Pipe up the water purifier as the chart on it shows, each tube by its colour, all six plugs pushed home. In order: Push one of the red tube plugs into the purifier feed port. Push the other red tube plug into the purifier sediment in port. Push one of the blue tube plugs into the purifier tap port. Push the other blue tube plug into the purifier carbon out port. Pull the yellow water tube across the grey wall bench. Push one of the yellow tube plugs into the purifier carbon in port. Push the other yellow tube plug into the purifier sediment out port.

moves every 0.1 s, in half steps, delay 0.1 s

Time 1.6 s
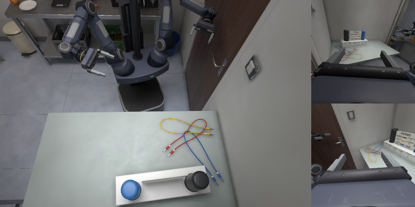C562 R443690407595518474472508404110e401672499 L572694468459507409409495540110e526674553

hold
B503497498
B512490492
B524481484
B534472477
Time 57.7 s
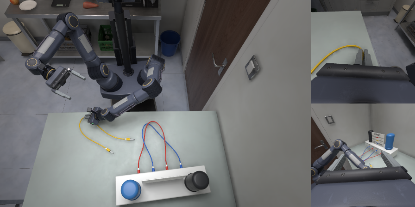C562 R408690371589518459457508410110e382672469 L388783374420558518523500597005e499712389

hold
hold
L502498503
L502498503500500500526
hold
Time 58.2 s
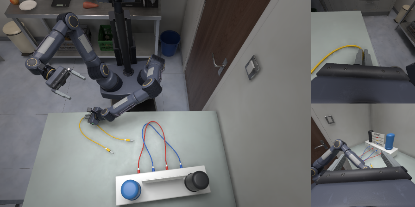C562 R408690371589518459457508410110e382672469 L388783374420558518523500597005e499712389

hold
hold
hold
hold
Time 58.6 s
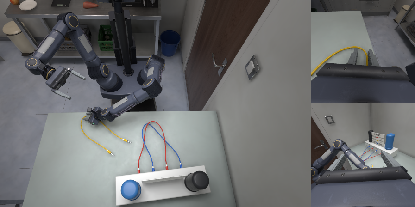C562 R408690371589518459457508410110e382672469 L388783374420558518522500597031e499712389

hold
L505480497501496502500
L512454488502488503500
L522450478502478503500
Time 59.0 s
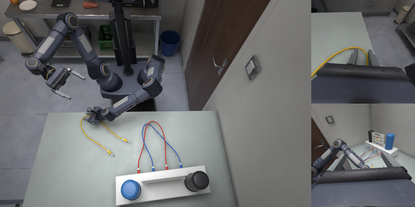C562 R408690371589518459457508410110e382672469 L389781373420557517520500598031e500712389

L530466468505470504500
L534480463508464505500
L535482461508462505500
L535482461507462503500
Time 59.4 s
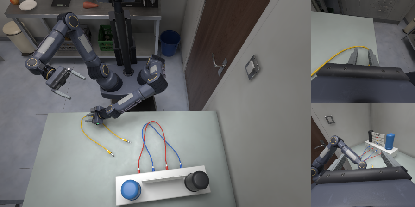C562 R408690371589518459457508410110e382672469 L395774366416554500497496600031e507705392

L536484462504462502500
L538484461504462502500
L539484463504462502500
L537486464504462502500
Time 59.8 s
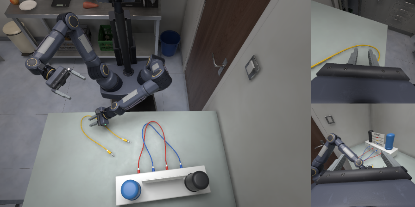C562 R408690371589518459457508410110e382672469 L402771357418553479471492595031e512701395

L537486464504462502500
L536486467503462501500
L536488471503462501500
L533490473500462500500
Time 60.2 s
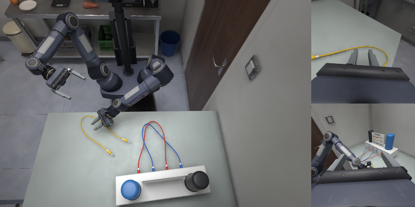C562 R408690371589518459457508410110e382672469 L410768350426553458445489583031e514695400

L535490472500460500500
L533492478499462498500
L534492480498462497500
L533494481497462495500
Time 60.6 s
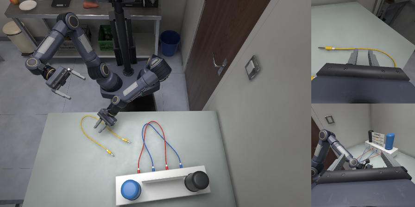C562 R408690371589518459457508410110e382672469 L417767344441553440425489565031e511690404

L532494483494462494500
L531496486494462494500e456482519
L531496489496462493500
L530496492495462491500
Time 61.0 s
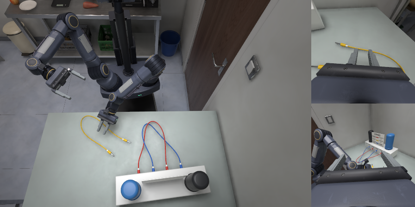C562 R408690371589518459457508410110e382672469 L423766340462553424409494541031e503686408

L529498494495464491500
L529498494493462492500
L527498495494462494500
L527500495496462493500
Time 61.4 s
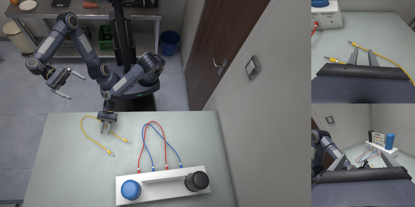C562 R408690371589518459457508410110e382672469 L429766338487551415401500515031e494685411

L530498496496462493500
L528498497497462495500
L528498497498462497500
L530498499498462497500
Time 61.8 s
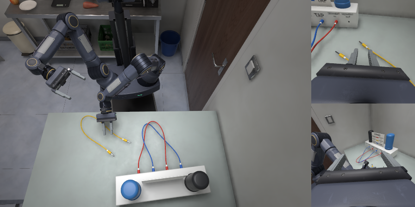C562 R408690371589518459457508410110e382672469 L436766337516549414401505484031e483688410

L528498500497462499500
L528498500498462501500
L528500500501462502500
L529500502502462503500
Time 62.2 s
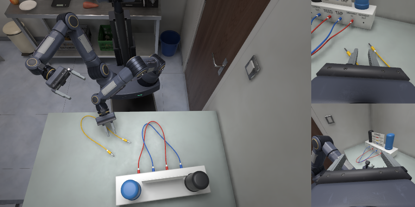C562 R408690371589518459457508410110e382672469 L441766336539549422410505457031e477693409

L529500502500462504500
L526500501500462504500
L524500502501462506500
L525500504501462506500
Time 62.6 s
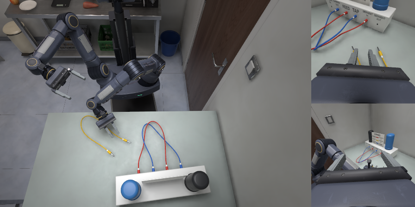C562 R408690371589518459457508410110e382672469 L446766336555551434422503437031e474696407

L527500503501462506500
L525500504502462508500
L523500503502462508500
L521502504502464508500
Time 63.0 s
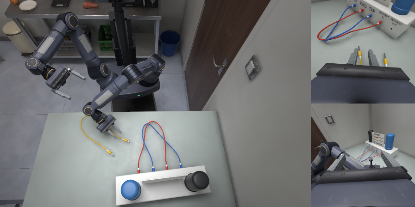C562 R408690371589518459457508410110e382672469 L452766336570556455446500416031e471703403

L521502504503464510500
L519510505503468510500
L515524505504474507500
L508524505502484503500
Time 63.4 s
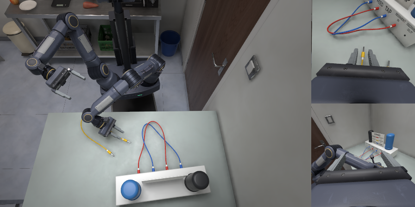C562 R408690371589518459457508410110e382672469 L455769337575561474467500406031e470710399

hold
hold
hold
L504522495499510498500
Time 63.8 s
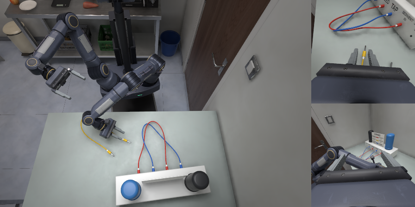C562 R408690371589518459457508410110e382672469 L456771337575561476469500405031e469711399

L507546491499520498500
L514554489499518498500
L519544489499512498500
L517536493
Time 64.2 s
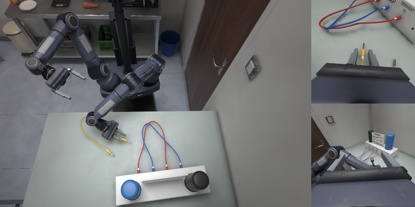C562 R408690371589518459457508410110e382672469 L457780335573560468460500409031e471711398

L511526498
L505514501
L501504502
hold
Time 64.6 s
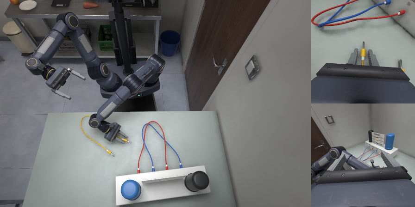C562 R408690371589518459457508410110e382672469 L459785334573560467458500409031e472714396

L501498502500500500469
L501498502
hold
hold
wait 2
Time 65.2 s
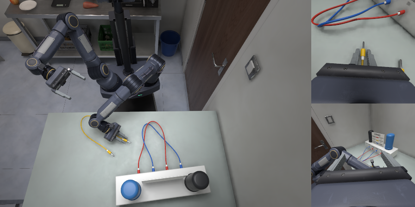C562 R408690371589518459457508410110e382672469 L459785334573560467458500409014e472714396

hold
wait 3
L505466501
L514432501499504498500
L539420503496510493500
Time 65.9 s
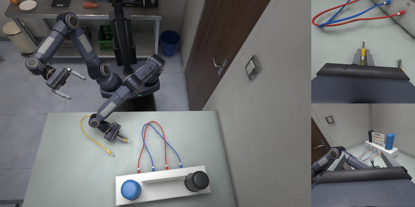C562 R408690371589518459457508410110e382672469 L460780334573560466458500409013e474710397

L567424502493518488500
L589438501492522486500
L600450501491524485500
L605460501491526485500
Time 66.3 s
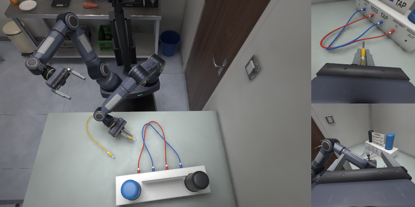C562 R408690372589518459457508410110e382672469 L474766333572552453446500416013e487694403

L602466500490528487500
L603472497492528491500
L603478497493526492500
L605484496495526496500
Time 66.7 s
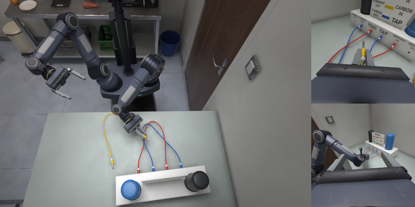C562 R408690371589518459457508410110e382672469 L496759332565542436430500429013e504683412

L604488494496526498500
L602492495500526500500
L604496494503528501500
L600502492505528504500
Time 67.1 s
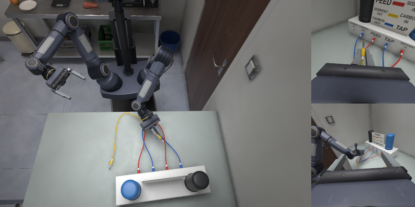C562 R408690371589518459457508410110e382672469 L515758331554540426419500442013e517679419

L601506486508528505500
L599514479510528506500
L598520472513528506500
L592528466516528507500
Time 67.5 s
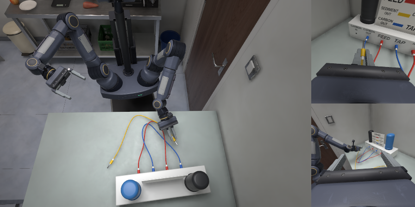C562 R408690372589518459457508410110e382672469 L536759327536545419409500459013e532677427

L589534461518528508500
L581542456520528507500
L568546455519524505500
L543544458513518502500
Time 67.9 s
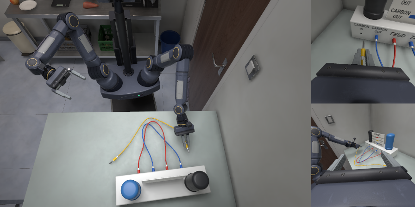C562 R408690372589518459457508410110e382672469 L555767319517558420402500479013e542683425

L519538465507512500500
L505522481503506501500
L500508493
hold
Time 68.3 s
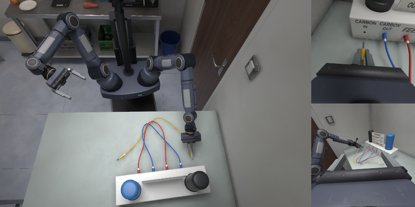C562 R408690371589518459457508410110e382672469 L561776311509564424401500488013e545690417

hold
hold
hold
L498496501
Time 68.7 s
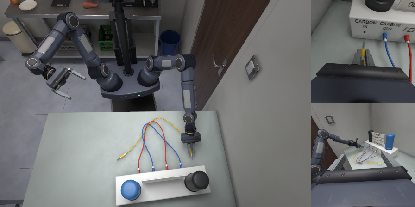C562 R408690372589518459457508410110e382672469 L561776311509564423401500488013e545690417

hold
hold
hold
L504498479503500501500
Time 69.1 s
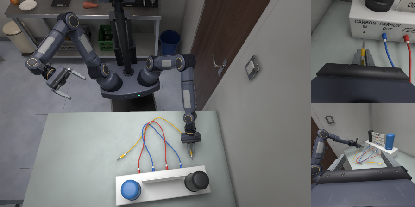C562 R408690372589518459457508410110e382672469 L561775311509564423401500488013e545690417

L507498456
L503500454
L503500466502500499500
L503496473
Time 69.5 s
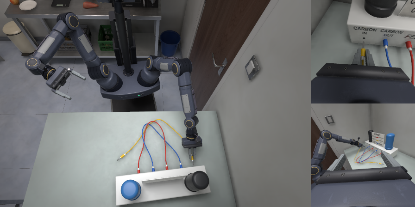C562 R408690371589518459457508410110e382672469 L562776303509565424401500488013e540693411

L503496477
L503498489
hold
hold
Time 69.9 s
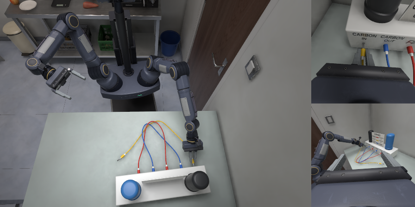C562 R408690372589518459457508410110e382672469 L562775299509565425401500488013e536695407

hold
hold
L501500502
L502500503
hold
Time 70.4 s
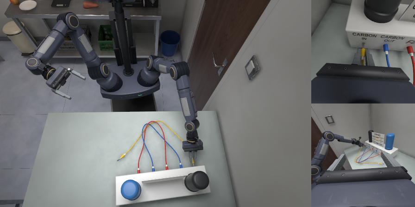C562 R408690372589518459457508410110e382672469 L562775299509565425401500489013e537695407

hold
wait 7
L502498496
L504498491
L503498486
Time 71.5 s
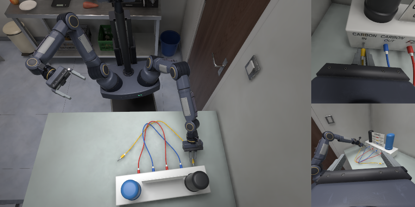C562 R408690372589518459457508410110e382672469 L562775299508565425401500489013e537696406

L503498486
L504498479
L505498474
L507498473
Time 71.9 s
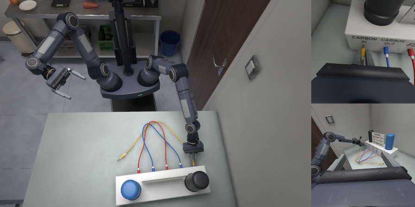C562 R408690372589518459457508410110e382672469 L563775296508566425401500489013e535698403

L507498468
L505498476
hold
hold
